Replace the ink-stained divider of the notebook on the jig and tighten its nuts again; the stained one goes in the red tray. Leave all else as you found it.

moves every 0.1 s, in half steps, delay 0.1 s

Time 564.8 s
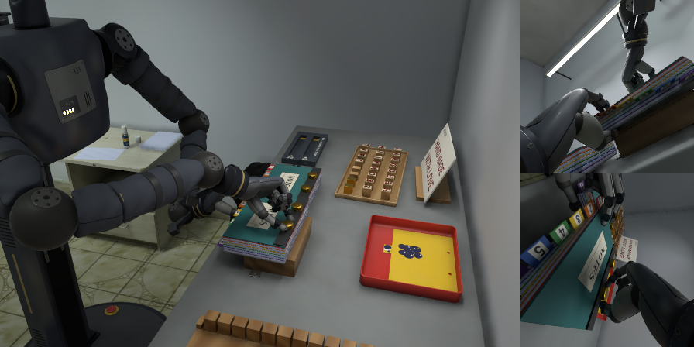C527 R513631464563571468546500589016t511528622i516571624m507545563r490543556l478541551e419586400 L495640500593519470482598506035t515477624i523428625m506428624r489457556l478458551e448619587

hold
hold
hold
Rt501497501m500499502r500499502l500499501
Rt502496501i499500501m500499505r500498504
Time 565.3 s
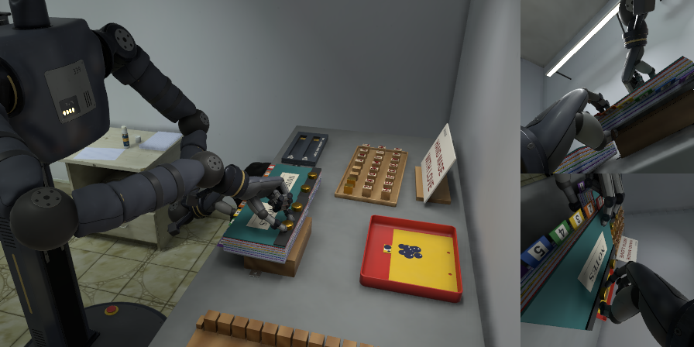C527 R513631464563571468546500589018t512525623i516572624m507545564r490542557l478541552e419586400 L495640500593519470482598506035t515477624i523428625m506428624r489457556l478458551e448619587

Rt502496501m500500506r500499504l501498503
Rt502498501i499499501m500500506r500500504l501498503
Rm500499505r500500504l501498503
Rt501500501i500500501m500499504r500500503l501499503
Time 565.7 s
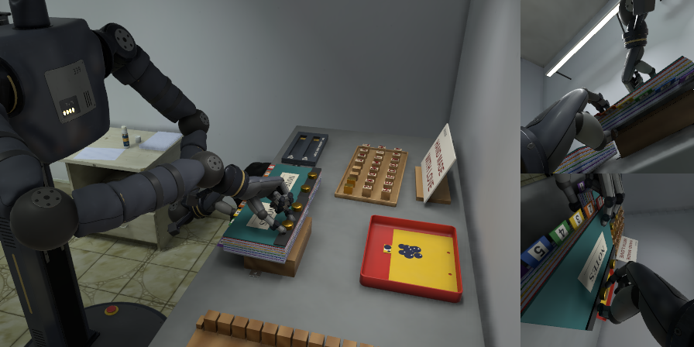C527 R513631464563571468546500589021t514522624i515571625m507544571r490541562l478539555e419586400 L495640500593519470482598506035t515477624i523428625m506428624r489457556l478458551e448619587

hold
Rt501500500r500500502
Rl500500501
Rr500499501l500500501
hold
Ri500500499l500501501
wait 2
Rt501499500
hold
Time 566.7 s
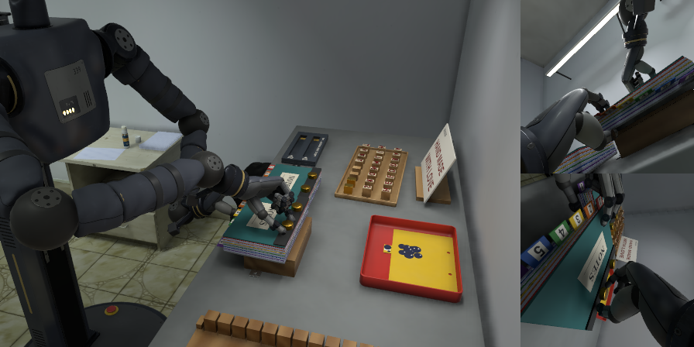C527 R513631464563571468546500589021t514522624i515572625m507543574r490540565l479539559e419586400 L495640500593519470482598506035t515477624i523428625m506428624r489457556l478458551e448619587

hold
Rt502500501
hold
hold
hold
